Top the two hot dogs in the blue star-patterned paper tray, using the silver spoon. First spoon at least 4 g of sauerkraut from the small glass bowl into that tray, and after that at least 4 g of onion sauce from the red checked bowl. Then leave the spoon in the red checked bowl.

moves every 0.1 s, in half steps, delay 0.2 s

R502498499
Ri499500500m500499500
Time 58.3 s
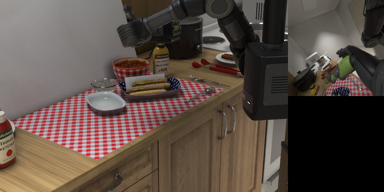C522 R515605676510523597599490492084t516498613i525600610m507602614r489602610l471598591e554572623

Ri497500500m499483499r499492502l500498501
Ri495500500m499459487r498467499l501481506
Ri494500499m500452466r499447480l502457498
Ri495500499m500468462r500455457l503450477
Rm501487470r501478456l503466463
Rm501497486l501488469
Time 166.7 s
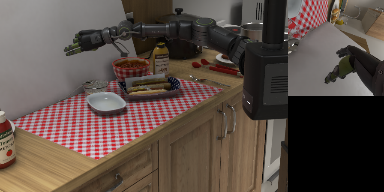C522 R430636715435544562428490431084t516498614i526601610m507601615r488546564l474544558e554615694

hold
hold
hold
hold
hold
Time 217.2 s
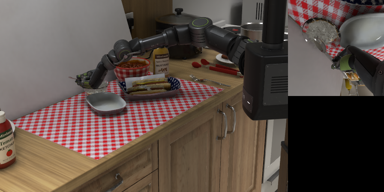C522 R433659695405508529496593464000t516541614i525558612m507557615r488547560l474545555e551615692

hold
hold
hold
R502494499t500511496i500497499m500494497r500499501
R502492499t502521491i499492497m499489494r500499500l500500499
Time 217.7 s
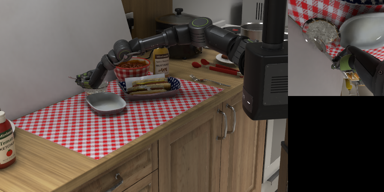C522 R433659695405508530496593464000t516541614i525558612m507557615r488547560l474545555e551614692

R503488498t504531484i498487495m498485491r500500498l500500498
R503486498m498485492
R503484498t505529485r500500498
R502482499r500500498l500500498
R502482499t506530485r500500498
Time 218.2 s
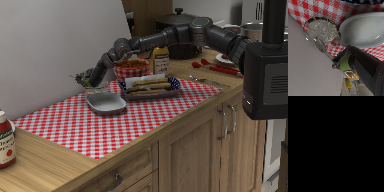C522 R433657695405508530496593464000t514543613i525556611m507556614r488547558l474545554e551614692

hold
R503494498
hold
Rt507529485m498484491r500501499l500501499
hold
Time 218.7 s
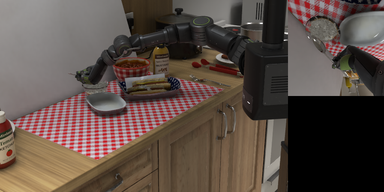C522 R433655695405508530496593464000t514543613i526556611m507556614r488547556l474545552e552614692

hold
R500498497
hold
hold
hold
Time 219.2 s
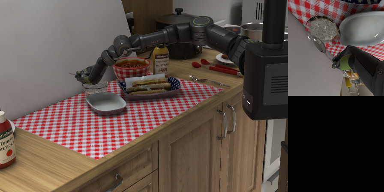C522 R433655695405508530496593464000t515543613i526556611m506556614r488548555l474546551e552614692

hold
hold
hold
hold
hold
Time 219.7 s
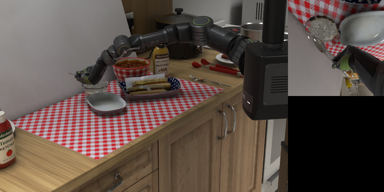C522 R433655695405508530496593464000t515543613i526556611m506556614r488548555l474546551e552613692

hold
hold
hold
hold
hold
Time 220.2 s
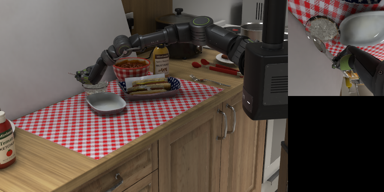C522 R433655695405508530496593464000t515543613i526556611m506556614r488548555l474546551e552613692

hold
hold
hold
hold
hold
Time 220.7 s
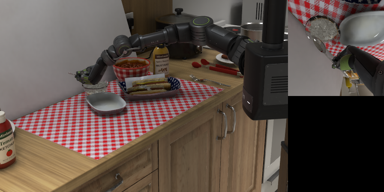C522 R433655695405508530496593464000t515543613i526556611m506556614r488548555l474546551e552613692

hold
hold
hold
hold
hold
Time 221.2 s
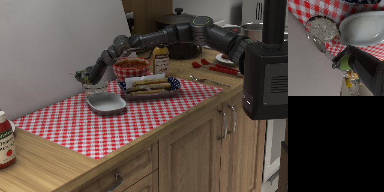C522 R433655695405508530496593464000t515543613i526556611m506556614r488548555l474546551e552613692

hold
hold
hold
Rt508529485i497488495
hold
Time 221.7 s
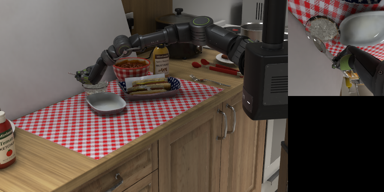C522 R433655695405508530496593464000t515543613i526556611m506556614r488548555l474546551e552613692

hold
hold
hold
hold
hold
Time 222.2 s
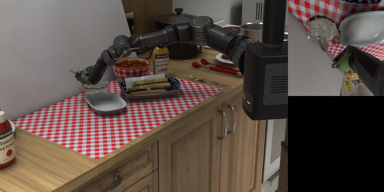C522 R433655695405508530496593464000t516543613i523558611m506555614r488548555l474546551e552613692

Rt506528485i500485494m499486492
hold
hold
hold
hold
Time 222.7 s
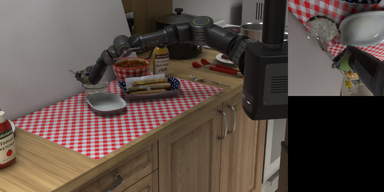C522 R433655695405508530496593464000t516543613i523557611m507555614r488548555l474546551e552613692

hold
Rt505528486i499486494
hold
hold
hold
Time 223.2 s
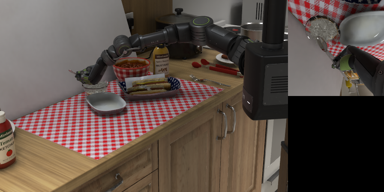C522 R433655695405508530496593464000t516543613i522557611m507555614r488548555l474546551e552613692

hold
hold
hold
hold
hold
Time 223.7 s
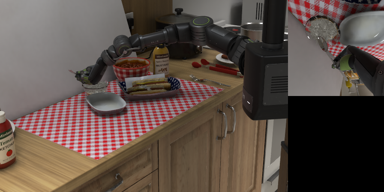C522 R433655695405508530496593464000t515543613i522557611m507555613r488548555l474546551e552613692

hold
Rt504528486i501485494
hold
hold
Ri500486494
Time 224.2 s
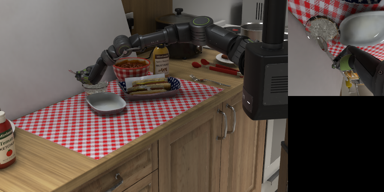C522 R433655695405508530496593464000t515543613i523557611m507555614r488548555l474546551e552613692

hold
hold
hold
hold
hold
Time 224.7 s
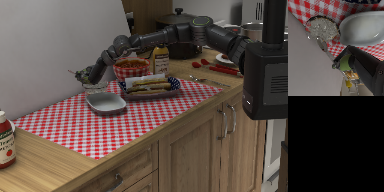C522 R433655695405508530496593464000t514543613i520556611m507555614r488548555l474546551e552613692

Ri502485494
hold
hold
Rt504529486i500488495m498485492
Ri499490496
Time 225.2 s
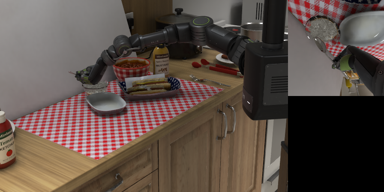C522 R433655695405508530496593464000t514542613i524555611m507555614r488548555l474546551e552613692

Ri498492497
Rt506530485i497495498m498484491
Ri498492497
Rt507529486i499490496
hold
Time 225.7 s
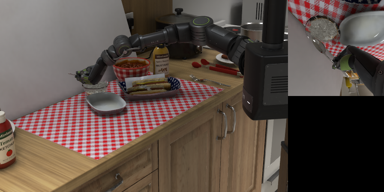C522 R433655695405508530496593464000t513543613i525555611m507556614r488548555l474546551e552613692

hold
Ri497492497
hold
hold
Rt507529486i498490496
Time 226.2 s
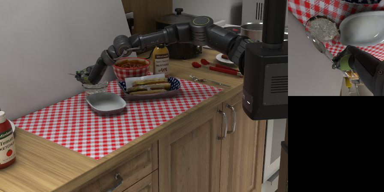C522 R433655695405508530496593464000t514543613i526555611m507556614r488548555l474546551e552613692

hold
hold
Ri499488496
hold
hold
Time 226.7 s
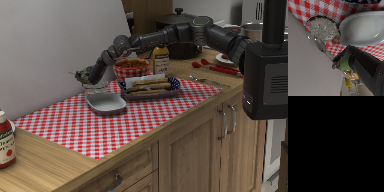C522 R433655695405508530496593464000t514543613i524556611m507556614r488548555l474546551e552613692

Rt507530485i497493497
hold
hold
hold
hold
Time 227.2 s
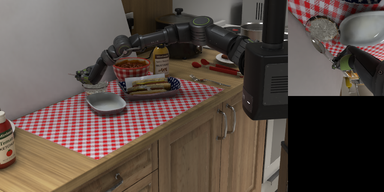C522 R433655695405508530496593464000t514542613i525554610m507556614r488548555l474546551e552613692

Rt509530485i498492497
hold
hold
Ri499490496
hold
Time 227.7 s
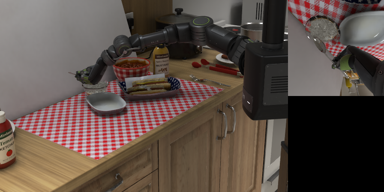C522 R433655695405508530496593464000t515542613i524556611m507555614r488548555l474546551e552613692

hold
hold
hold
hold
hold
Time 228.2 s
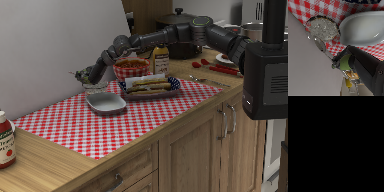C522 R433655695405508530496593464000t516542613i527556611m507555614r488548555l474546551e552613692

hold
hold
hold
hold
hold
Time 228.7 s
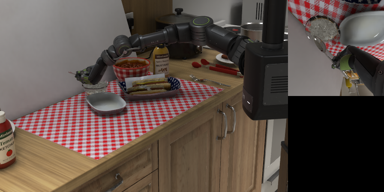C522 R433655695405508530496593464000t516542613i527556611m507555614r488548555l474546551e552613692

hold
hold
R500496497498502501500
R494486502492510506500t507525489i497492497m499487493
R485476507486520511500t506521492i497494498m499489494
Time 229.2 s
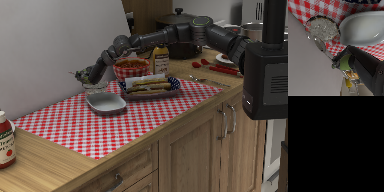C522 R433655695405508530496593464000t516542613i527556611m507555614r488548555l474546551e552613692

R481470512483528513500t506518493i497495498m499490495
R483470511483528513500t505516494i498495498m501494497
R487470513484528515500t503515495m503497499
R489472511483528518500t502514495
R490476513483528518500t501513495m501496498
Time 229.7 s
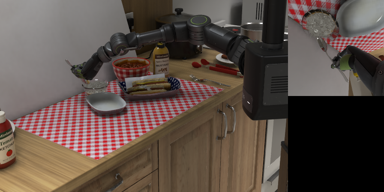C522 R429649698412504547479586454000t518542614i525557611m504553613r488548555l474546551e549612690

R493478513483528518500i500497499
R495480514485528517500
R500482513486530518500t501512496
R501484512486530518500i499498500
R503486510488528520500t500512496
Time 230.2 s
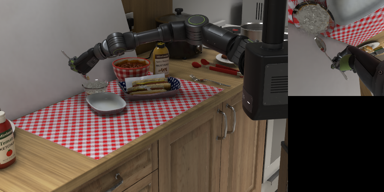C522 R427644703426499567455575451000t517541614i526555611m507554614r488548555l474546551e546611688

R504488512488528520500t500513496
R507488509489528521500t500512496i499496499
R509490508490530520500
R511490507492530522500
R512492506492530522500
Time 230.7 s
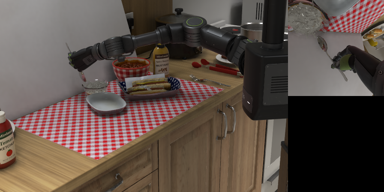C522 R428641707446497584432560458000t517542613i525558612m507554614r488548555l474546551e544613687

R515492503492528522500
R517494502493528521500
R516496501496526521500t499511496m499496498
R512498499498518514500
hold
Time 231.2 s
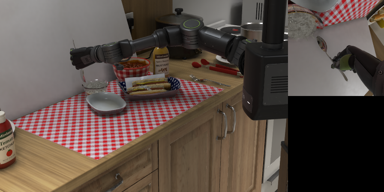C522 R432640709470495595413543475000t517542613i525557612m507554614r488548555l474546551e542614684

hold
hold
hold
hold
hold
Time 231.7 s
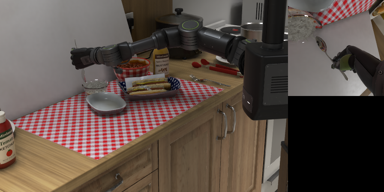C522 R433640709475495597410539479000t516542613i525557611m506555614r488548555l474546551e540615683

hold
hold
hold
hold
Rt499511496m500496498
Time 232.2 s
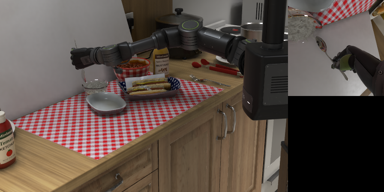C522 R432640709475495597410539479000t516542613i525557611m506555614r488548555l474546551e540615683

hold
hold
hold
hold
hold
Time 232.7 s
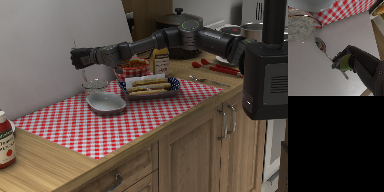C522 R432640709475495597410539479000t515542613i525557611m506556614r488548555l474546551e540615683

hold
hold
hold
hold
hold
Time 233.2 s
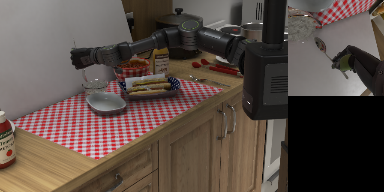C522 R432640709475495597410539479000t515542613i525557611m506556614r488548555l474546551e540615683

hold
hold
hold
hold
hold
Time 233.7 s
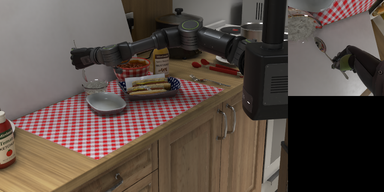C522 R432640709475495597410539479000t515542613i525557611m506556614r488548555l474546551e540615683

hold
hold
Rt499510496
hold
hold
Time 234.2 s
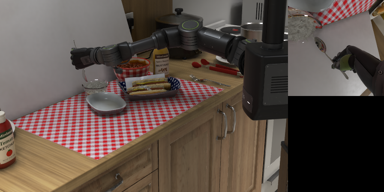C522 R432640709475495597410539479000t515542613i525557611m506556614r488548555l474546551e540615683

hold
hold
hold
hold
hold
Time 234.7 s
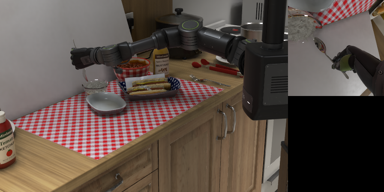C522 R432640709475495597410539479000t515542613i525556611m506556614r488548555l474546551e540615683

hold
hold
hold
hold
hold
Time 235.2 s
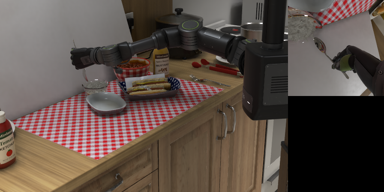C522 R432640709475495597410539479000t515542613i525556611m506556614r488548555l474546551e540615683

hold
hold
hold
hold
hold
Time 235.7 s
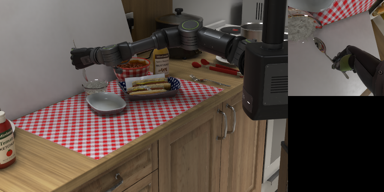C522 R432640709475495597410539479000t515542613i525556611m506556614r488548555l474546551e540615683

hold
hold
hold
hold
hold
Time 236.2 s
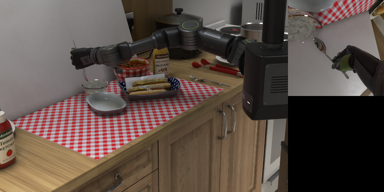C522 R432640709475495597410539479000t515542613i525556611m506556614r488548555l474546551e540615683

hold
hold
hold
hold
hold
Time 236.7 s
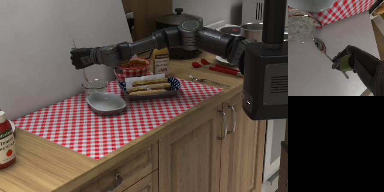C522 R432640709475495597410539479000t515542613i525556611m506556614r488548555l474546551e540615683

hold
hold
hold
Rt501510497i500496498
hold
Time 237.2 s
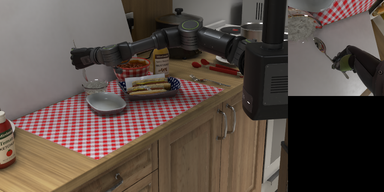C522 R432640709475495597410539479000t515542613i525556611m506556614r488548555l474546551e540615683

hold
hold
hold
hold
hold
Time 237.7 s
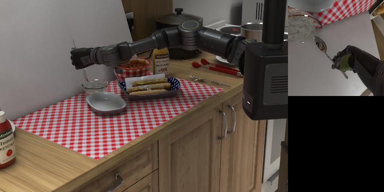C522 R432640709475495597410539479000t515542613i526556611m506556614r488548555l474546551e540615683

hold
hold
hold
hold
hold
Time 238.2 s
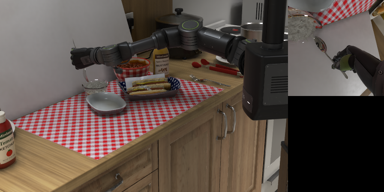C522 R432640709475495597410539479000t515542613i526556611m506556614r488548555l474546551e540615683

hold
hold
hold
hold
hold
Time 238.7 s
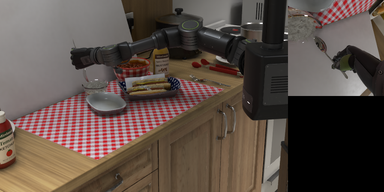C522 R432640709475495597410539479000t515542613i526556611m506556614r488548555l474546551e540615683

hold
hold
hold
hold
hold
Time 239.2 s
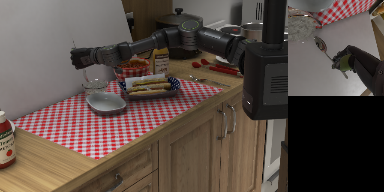C522 R432640709475495597410539479000t515542613i526556611m506556614r488548555l474546551e540615683

Rt502511497i499495499
hold
hold
hold
R502504499493510501500
